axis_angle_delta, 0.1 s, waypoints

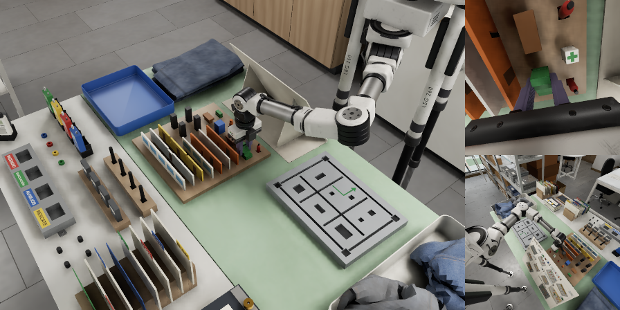R 612 -270 38, 0 0 -100, -97 24 0, 28. Base. Camera 1493 402 1138, -54 -45 -71, -64 77 0

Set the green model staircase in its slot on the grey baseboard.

position: 0.0 0.0 2.0; rotation: 0.64 -0.76 0.12 0.5; gripper: 0.0
base: -0.1 0.0 0.0
